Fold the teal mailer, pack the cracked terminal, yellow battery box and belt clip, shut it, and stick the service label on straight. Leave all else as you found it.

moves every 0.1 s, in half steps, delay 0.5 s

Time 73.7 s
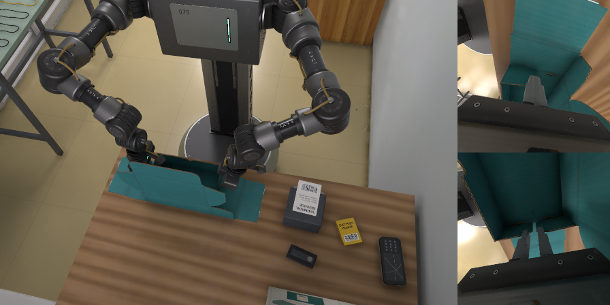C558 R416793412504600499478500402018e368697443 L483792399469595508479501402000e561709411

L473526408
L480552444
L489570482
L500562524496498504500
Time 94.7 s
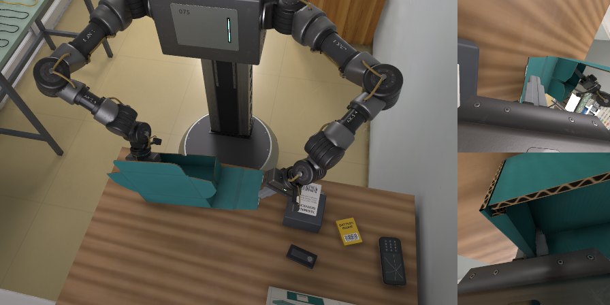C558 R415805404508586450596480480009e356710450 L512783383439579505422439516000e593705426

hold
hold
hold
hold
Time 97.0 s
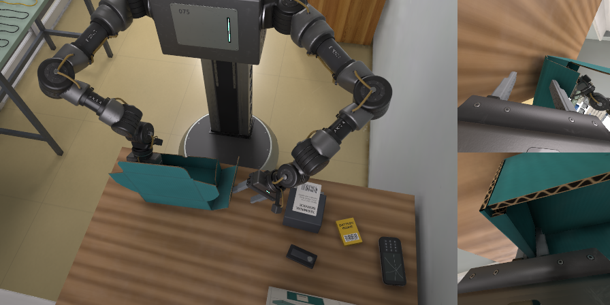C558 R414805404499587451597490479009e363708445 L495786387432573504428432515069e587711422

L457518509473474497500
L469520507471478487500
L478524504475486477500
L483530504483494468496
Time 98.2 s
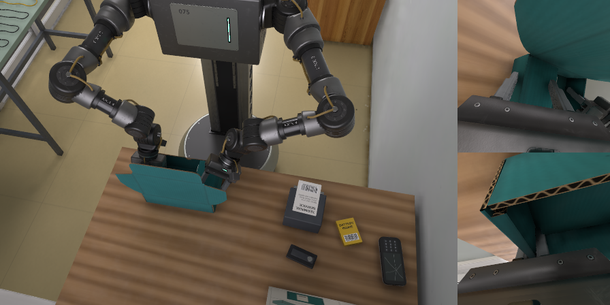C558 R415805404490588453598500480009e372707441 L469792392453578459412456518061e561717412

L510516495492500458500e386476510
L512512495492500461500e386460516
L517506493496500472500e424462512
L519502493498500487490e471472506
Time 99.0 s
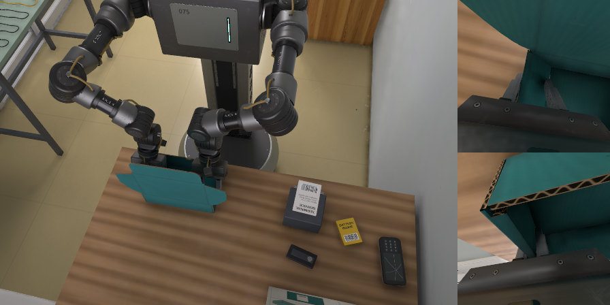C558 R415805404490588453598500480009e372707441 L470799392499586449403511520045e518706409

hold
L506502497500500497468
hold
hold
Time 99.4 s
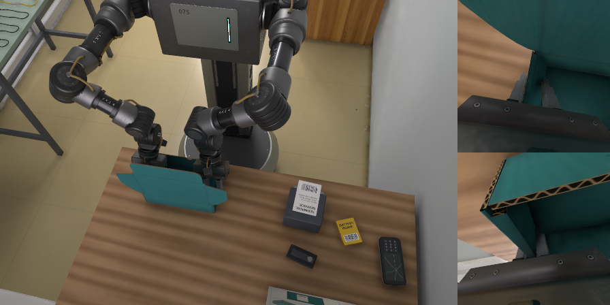C558 R415805404490588453598500480009e372707441 L473799391503586448403516520030e515702410

hold
L507504495500498497500
L506504497500498503500
L503504497502498510500
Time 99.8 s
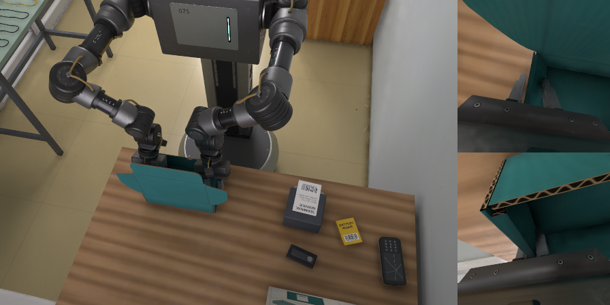C558 R416805404491588453598500480009e372707441 L474799391503586448403516520028e516702410

L501504499504500514500
L499506499502500515500
L497506500502500510500
hold
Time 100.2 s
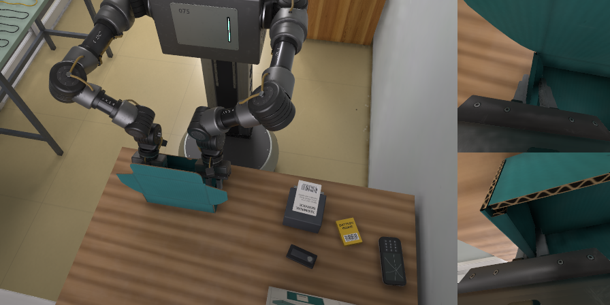C558 R416805404491588453598500480009e372707441 L474798391501586449403513520021e518701409

hold
hold
L499506499501500501509
L497510500
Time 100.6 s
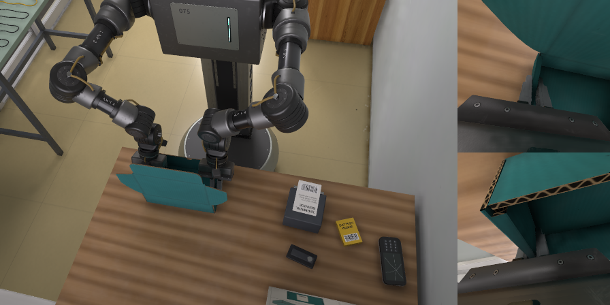C558 R415805404490588453598500480009e372707441 L474798391491586451402501520009e527702408

L497514500
L499520499
L499526499
L499528499
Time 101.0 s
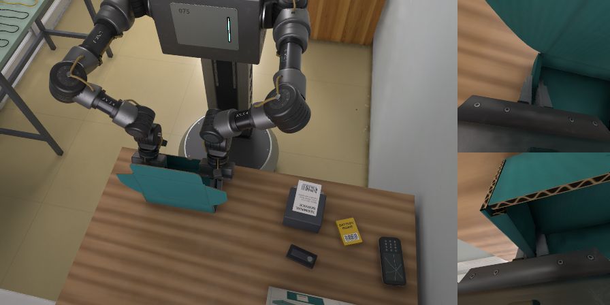C558 R415805404490588453598500480009e372707441 L474798391490586451402500520009e528702408

L497522500
L499516499
hold
hold
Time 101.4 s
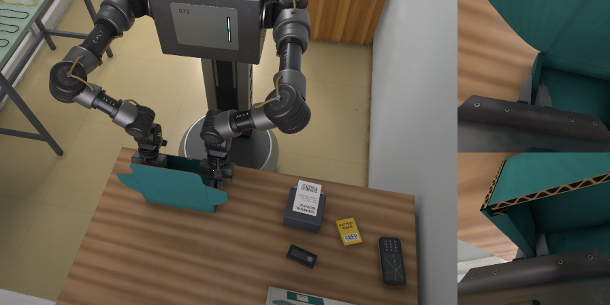C558 R415805404490588453598500480009e372707441 L474799391490586450402500520010e528704408

L499516499
L499524499
L497526500
L499524499
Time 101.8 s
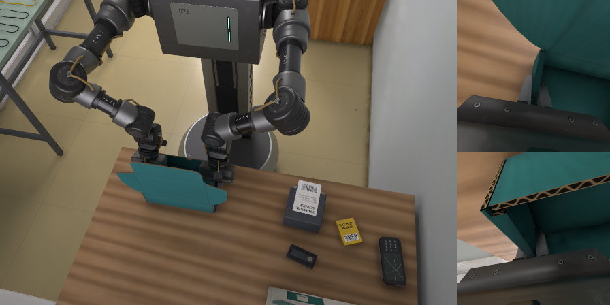C558 R415805404490588453598500480009e372707441 L474802391490586450402500520010e528706408

L499526499
L497526497499502501510
L497526497497502500504
L498526496
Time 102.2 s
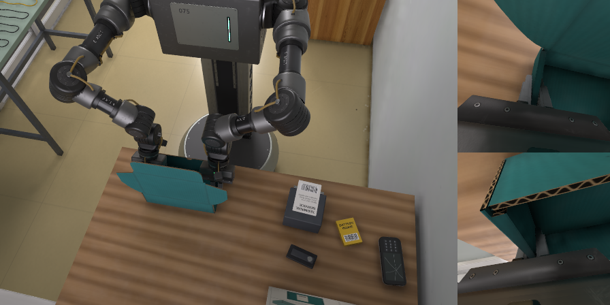C558 R415805404490588453598500480009e372707441 L474804391490586450402500520010e528707408

hold
R498508496494500500517 L500524494492498500512
L501524493
hold
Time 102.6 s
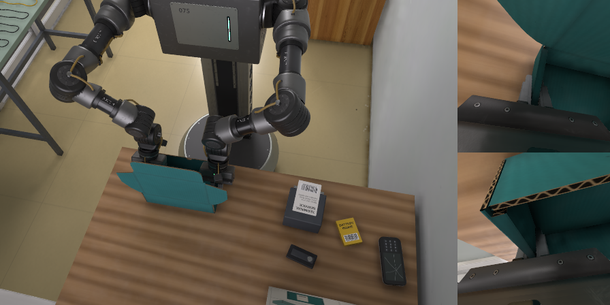C558 R415805404490588453598500480009e372707441 L474805391491587452402500520014e528708408

hold
hold
hold
R502476510 L503488506
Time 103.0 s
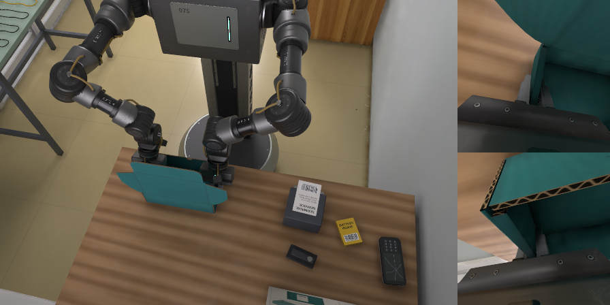C558 R415805404490588453598500480009e372707441 L474805392490589455402500521014e529708408

R504442522e510450495 L505452518e489466501
R507414531 L507418525e486440498
R506408538497502500500 L511404529e490424502
R496420537504506493500 L528414525497498500500e514430502
R485440532511512485500 L549432512503498500540e544438502
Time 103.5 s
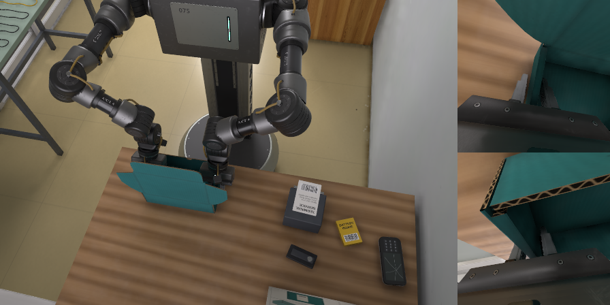C558 R415805404491587452598500480026e371707441 L474805392490589455402500521026e529708408

R472466526516516479500 L579460493507498498540e588462501
R466482523518520474500 L601482481510498498540e619482505
R463490523520520472500 L618496477511498497540e639494513
R464492522520520472500 L620500474513498498540e643498524
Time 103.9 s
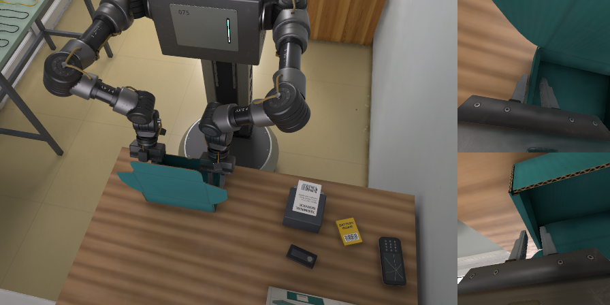C558 R416791409490587451598499480026e373696441 L475793396490587452402500520026e528699408

R464492522518520471500 L618498474513498498536e642498534
R464492522518520471500 L615498474511498499500e632504541
R463492520518520471500 L616498476510498498500e621502548
R464492522520520472500 L616500476510498498500
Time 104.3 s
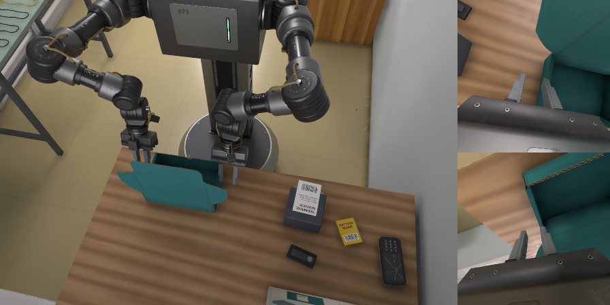C558 R412783415497591459595489470026e361688448 L488784397491589454402499519041e543690408

R464492522521520471500 L618498474510496498500
R464492522518520471500 L618498474513496498500
R464490519518520471500 L615498474513498498500
R464490519518520471500 L613498476511498499500e568502553
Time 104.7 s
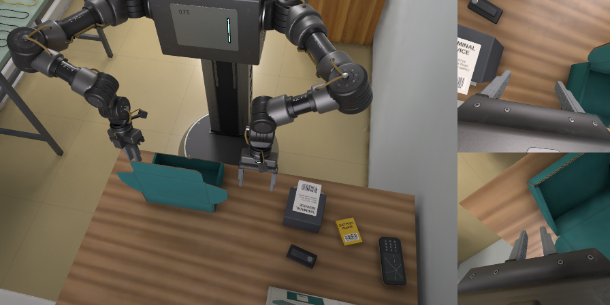C558 R405781419511595471586476455026e345690459 L511783391492592462402499518092e570690414

R464490519520520472500 L613498476510498498500e556500548
R463490520520520472500 L616498476510496498500e547500543
R464490519520520472500 L616498476511498497500e536500535
R465490517518520471500 L615498474511498497500e525500526
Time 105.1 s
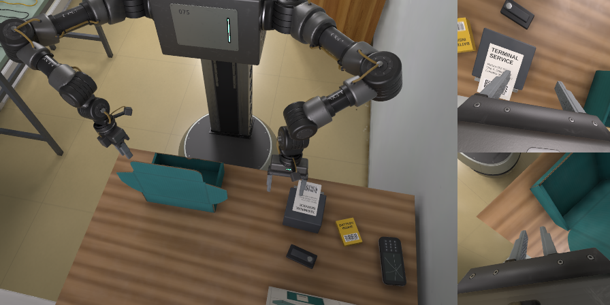C558 R398780423526595481573468440026e334692472 L534783386494595468401499516092e591691425

R464490519518520471500 L615498474511498497500e518504519
R464486516517518472500 L616498476510496498500e512500514
R476492511512512484500 L616498476510496498500e504508504
L615496474510498498500e498512496
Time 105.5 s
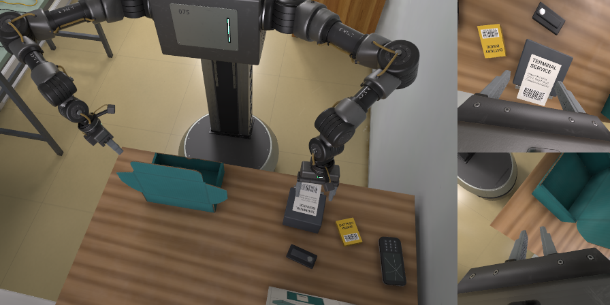C558 R390777427542590488557464426026e326695483 L557783382495597476401499515092e603691435

R501500501501500499500 L615498474511498497500
L615502474511498497500
L611508476511496497500
L604518478511496497500
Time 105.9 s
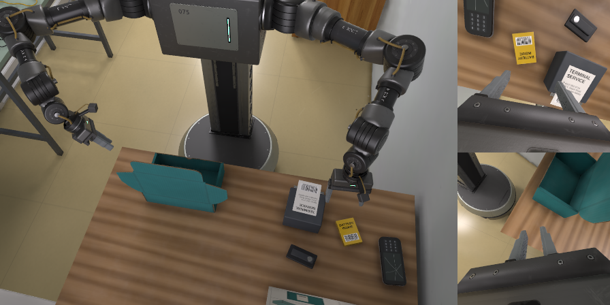C558 R384775430558581492539464415026e322698492 L579782377497599483401499513092e607691439

L578546482511498497500
L546580488511498497500
L519572493508498497500e425588451
L506540497
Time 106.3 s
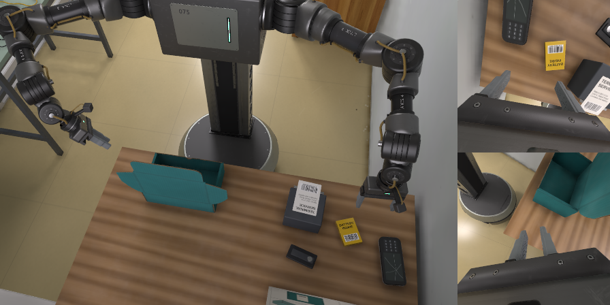C558 R383775431560580493536465414026e321698494 L602782372498600491401499512092e605693437

L501508499500500497500
hold
hold
hold
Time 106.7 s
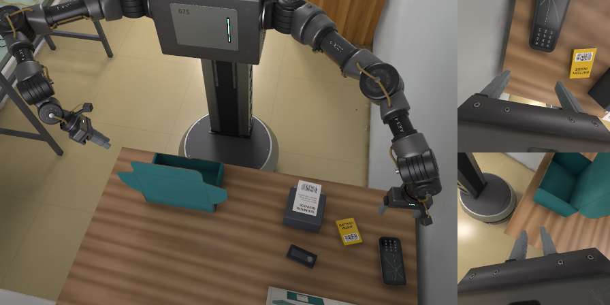C558 R382775431560580493536465414026e321698494 L618790368498600498400499510092e590704424

hold
R500502500
R500502500
hold
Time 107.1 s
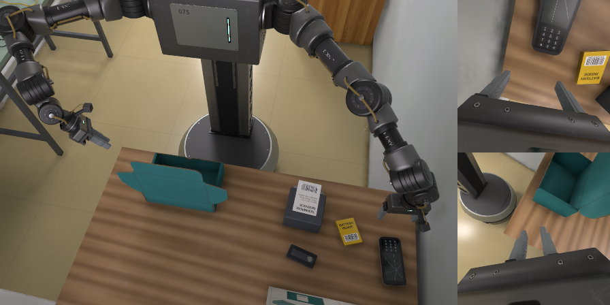C558 R382775431560580493537465414026e321698494 L619794368500600500400500509092e585710421

hold
hold
B507500500
B521500500
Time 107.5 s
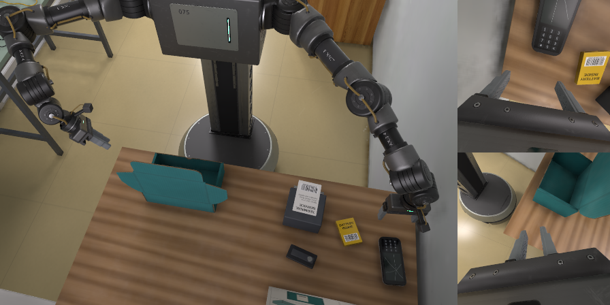C558 R382775431560580493537465414026e321699494 L619795368500600500400500509092e585710421

B536500500
B547500500
B552500500
B550500500
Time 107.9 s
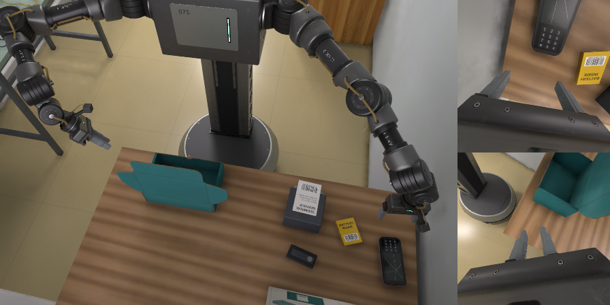C558 R382775431560580493537465414026e321699493 L619795368500600500400500509092e585710421

B541500500
B527500500
hold
hold
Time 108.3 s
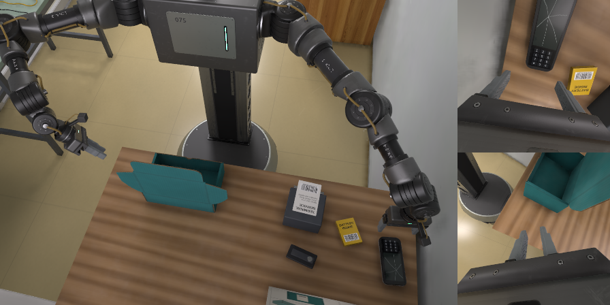C558 R379775415560580492536465414026e317699475 L615795351500600500400500509092e581710402

hold
L500498503
hold
hold
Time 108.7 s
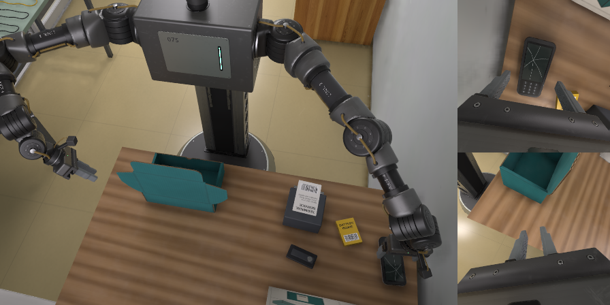C558 R376775399560580493536465414026e315699462 L612795336500600500400500509092e579710390

hold
hold
L505522507
L506546508
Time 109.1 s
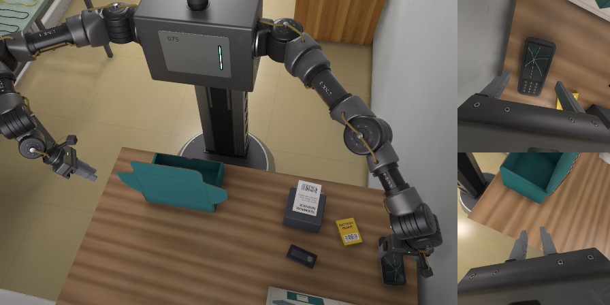C558 R376775401560580492536464414026e315699463 L612794337500600500400500509092e579710390

L506556508
L503544503
L501536501
L499530501
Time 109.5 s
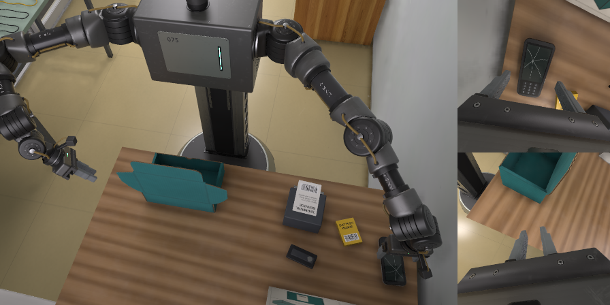C558 R376775400560580493536465414026e315699463 L612795337500600500400500509092e579710390

L500520500
L500510500
hold
L500500500500500500470
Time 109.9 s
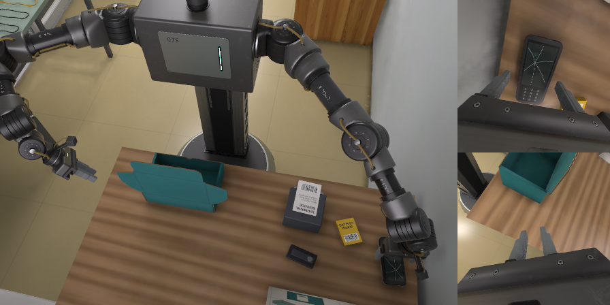C558 R376775400560580493536465414026e315699463 L613803338500600500400500509092e579716391

hold
hold
hold
hold
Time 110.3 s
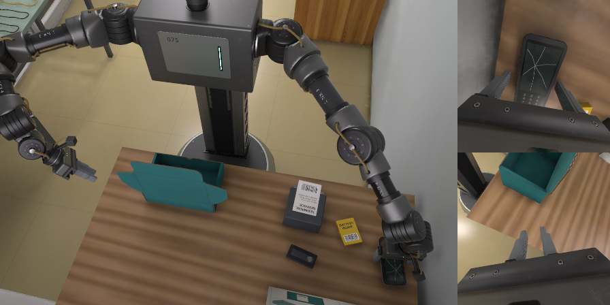C558 R376775400560580493536465414026e315699463 L613808338500600500400500509092e577720391

hold
hold
L500500500500500500492
L500496500
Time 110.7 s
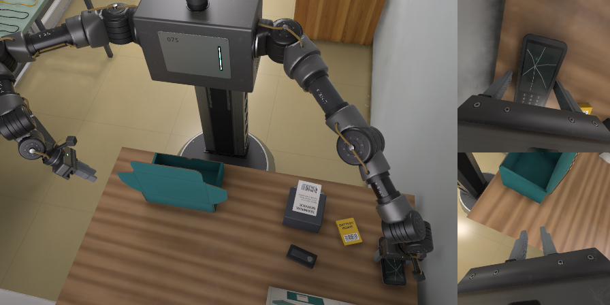C558 R376775400560580493536465414026e315699463 L613808338500600500400500509070e577720391

L500474500
L500446500
L500428500
L500430503
L499454501
L499480501
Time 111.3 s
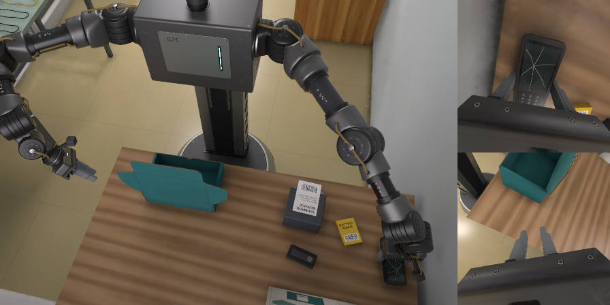C558 R376775400560580493536465414026e315699463 L613807338500600500400500510067e578719391

hold
hold
hold
hold
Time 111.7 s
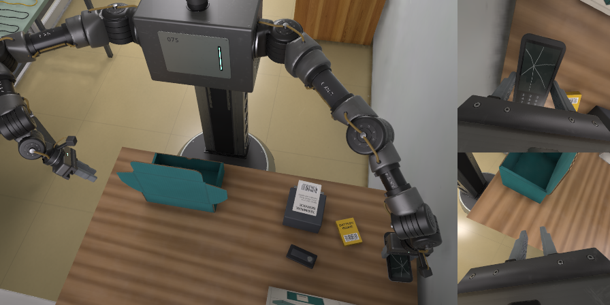C558 R376775400560580493536465414026e315699463 L613795338500600500400500509067e581710391

hold
R499498501 L501496501
L500496503
hold
hold
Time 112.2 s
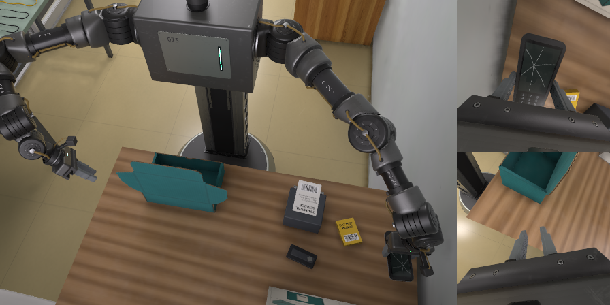C558 R376775400560580493536465414026e315699463 L613794338500600500400500509067e582708392

L500498500
hold
B496500500
B484500500
B469500500
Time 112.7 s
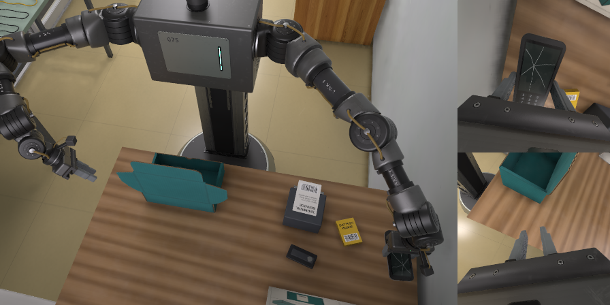C558 R376775400560580493536465414026e315699463 L613794338500600500400500510067e582708392

B456500501
L502492510497500500500 B449500501
B448500501
B455500500
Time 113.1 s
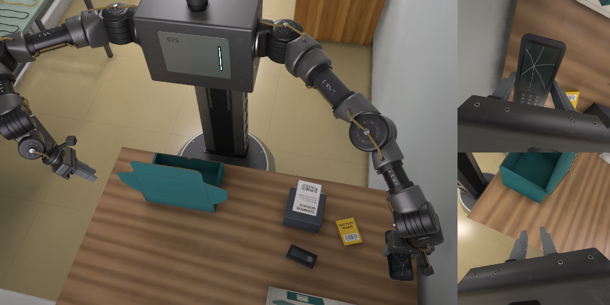C558 R376775400560580493536465414026e315699463 L613794339500600500400500509067e582708392

B467500500
B483500500
hold
hold
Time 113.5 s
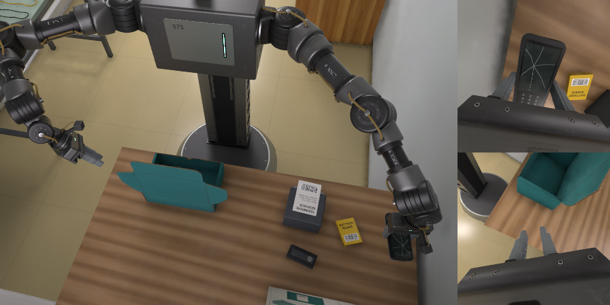C558 R380775417560580493537465414026e318699480 L617794356500600500400500509067e586708410

L500500497
hold
hold
hold
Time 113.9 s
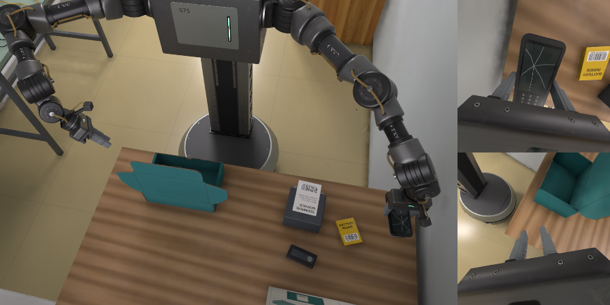C558 R383774432560580492537464414026e321699494 L620793371500600499400500509067e590708424

hold
L490458502500488500500
L475422507500478500500
L441422517500472500500
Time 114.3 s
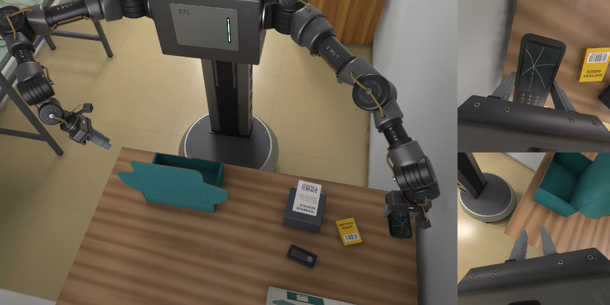C558 R383775431560580493537465414026e321699494 L620794370500600500400500509067e589708424

L408454527501472501500
L389478527500472500500e546472542
L385492526500474500500e525476526
L382500526501474501500e509478511
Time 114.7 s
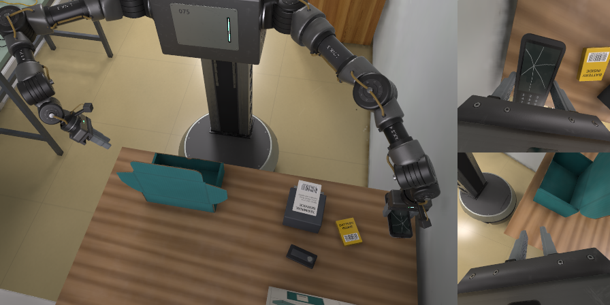C558 R383775431560580493537465414026e321699494 L620792370500600500400500507067e590706425

L381502530500474503500e499484501
L383502531501474501500
L383502531501474501500
L383502529501474501500e475494477
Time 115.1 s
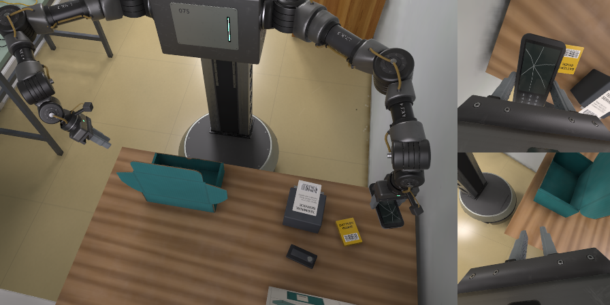C558 R383775432560580493537465414026e321699494 L605781374501600499401501488067e601696433

L383502529501474501500e465486471
L381502530501474501500e456486465
L384502530501476501500e451494464
L384502530501476501500
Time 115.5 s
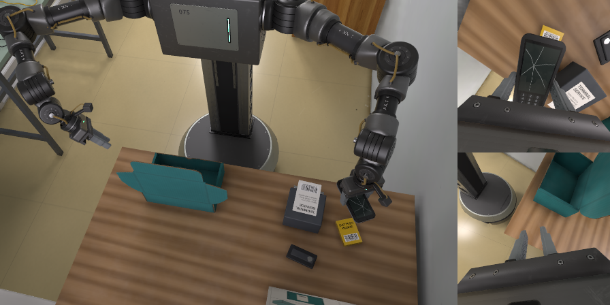C558 R382775432560580493537465414026e321699494 L579781380501600499405501468067e600693433

L384502530501474501500e439494461
L385500528501474501500e429482460
L384500527500474500500
L383500529500474500500
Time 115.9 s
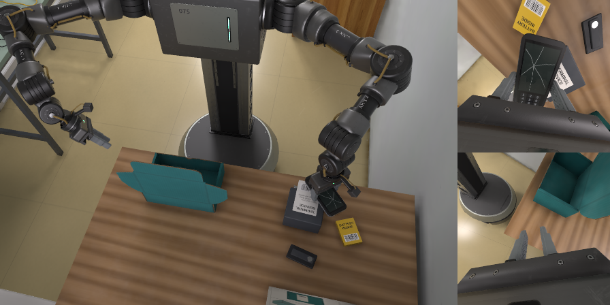C558 R383775432560580493537465414026e321699494 L559782385501600500411501454067e595691429

L384502530500474500500
L385500528499476501500
L387500527500476503500e409498472
L385500528501474501500e395486476
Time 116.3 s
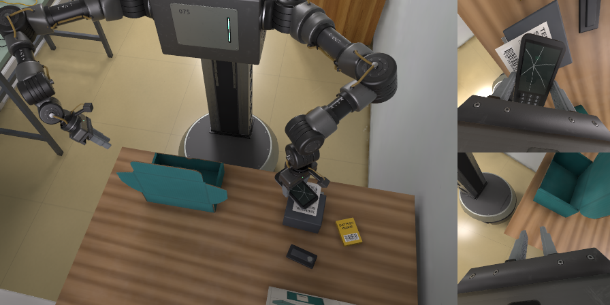C558 R383775431560580493537465414026e321699494 L537782391500600500421501439067e583689421

L384500527500474500500e389484480
L383500529500474500500e389492486
L385500528500474500500
L385500528500474500500
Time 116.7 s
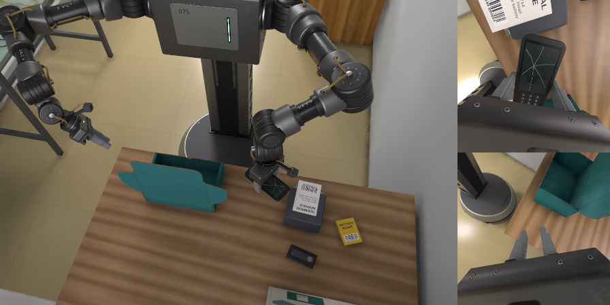C558 R382775432560580493537465414026e321699494 L511783397501600500434500425067e562690412

L385500528499476501500
L385500528499476501500e391500510
L385500528499476501500e389490518
L387500527500474500500e389496524
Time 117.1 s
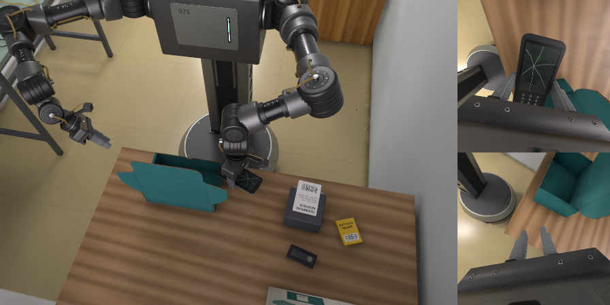C558 R382775432560580493537465414026e321699494 L491783402501600500446500416067e545688410

L389504527500474500500e394510528
L412520523501480501500e415524526
L436542517499486501500
L465562509
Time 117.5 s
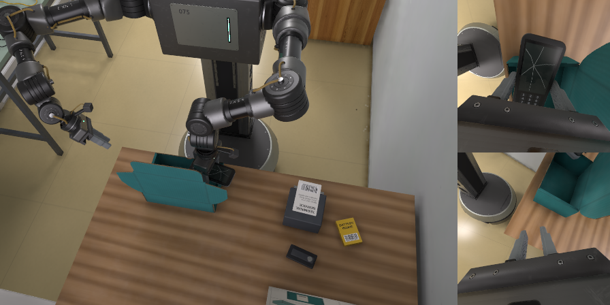C558 R383775431560580493537465414026e321699494 L469783407500600500462500408067e524690410

L487574502
L500576500
L503572500
L500554500
